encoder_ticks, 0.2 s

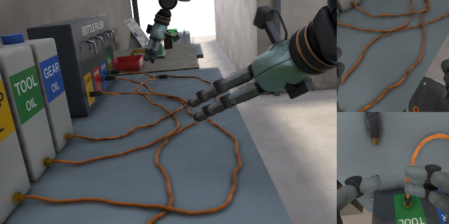R joints -14 56 83 58 -50 -82, 437 -569 74, 38 -4 -92, 23 97 6, 27, tips 0 -23 130, 12 21 131, -12 22 130. L joints -34 45 113 99 -45 8, 341 214 143, 37 -77 -53, -90 -44 0, 126, tips 0 75 145, 12 -74 147, -12 -74 147. Torso joints 885. Base. Camera 492 712 301, -8 -94 -32, -99 11 -10
1889,2684,2992,2707,1484,1115,27,0,-23,130,12,21,131,-12,22,130,1657,2555,3337,3171,1533,2139,126,0,75,145,12,-74,147,-12,-74,147,885,0,0,2048

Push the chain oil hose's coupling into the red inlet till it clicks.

1774,2726,3022,2737,1580,1154,27,0,-23,130,12,22,131,-12,22,130,1657,2554,3337,3170,1532,2140,126,0,75,145,12,-74,147,-12,-74,147,885,0,0,2048
